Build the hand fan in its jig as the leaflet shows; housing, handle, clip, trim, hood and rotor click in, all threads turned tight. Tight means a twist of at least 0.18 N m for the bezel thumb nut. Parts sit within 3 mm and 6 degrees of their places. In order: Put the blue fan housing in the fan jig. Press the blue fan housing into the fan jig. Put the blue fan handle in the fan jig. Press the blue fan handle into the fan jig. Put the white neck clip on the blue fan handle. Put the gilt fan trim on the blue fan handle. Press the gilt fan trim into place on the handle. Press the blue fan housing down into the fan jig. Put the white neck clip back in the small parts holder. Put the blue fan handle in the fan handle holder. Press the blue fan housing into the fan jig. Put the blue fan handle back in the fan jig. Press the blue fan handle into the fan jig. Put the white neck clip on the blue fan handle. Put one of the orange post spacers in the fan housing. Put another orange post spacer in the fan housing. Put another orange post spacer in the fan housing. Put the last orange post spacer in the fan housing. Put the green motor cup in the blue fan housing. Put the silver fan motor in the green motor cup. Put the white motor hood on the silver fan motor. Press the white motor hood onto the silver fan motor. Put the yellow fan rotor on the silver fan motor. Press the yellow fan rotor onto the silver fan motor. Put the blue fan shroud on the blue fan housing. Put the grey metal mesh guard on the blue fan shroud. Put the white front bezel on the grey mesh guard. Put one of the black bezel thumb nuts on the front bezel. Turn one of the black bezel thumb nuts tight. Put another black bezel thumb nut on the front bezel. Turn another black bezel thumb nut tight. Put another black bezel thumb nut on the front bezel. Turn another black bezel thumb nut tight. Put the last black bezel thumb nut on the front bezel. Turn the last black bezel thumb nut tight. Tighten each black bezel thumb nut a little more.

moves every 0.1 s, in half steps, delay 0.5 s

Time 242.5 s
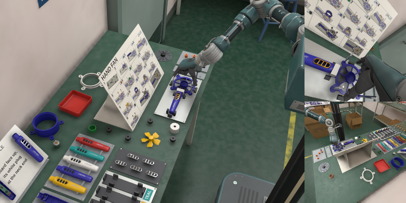C546 R556788568500600499414501550070t515489623i515604624m506544574r490540566l479540559e637700599

R520422576500496500500t500506500i500493500
R520422576500494500500t500506500i500494500
R517416563500494500500t500506500i500494500
R508404534500494500500t500506500i500494500
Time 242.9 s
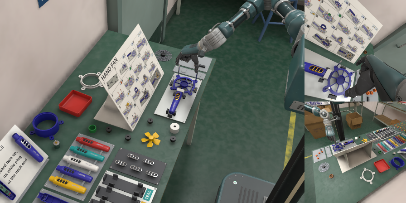C546 R556768572500600500413500550057t515498624i515595625m506544574r490540566l479540559e644691601

R498396499501494498500t500505500i500494500e512472498
R489400465503494499500t500505500i500494500
R484410439502494501500t500504500i500495500
R481420422500494500500t500504500i500495500
